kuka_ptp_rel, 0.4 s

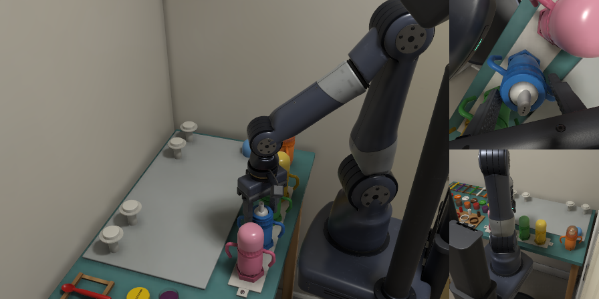R joints -30 4 123 0 53 60, 273 124 109, 0 0 -100, 50 87 0, 65. Torso joints 478. Base. Camera -20 899 883, 37 -73 -58, -90 -44 -1

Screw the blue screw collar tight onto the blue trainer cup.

PTP_REL {A1 0.08, A2 -0.14, A3 0.04, A4 0.05, A5 0.02, A6 -43.70}
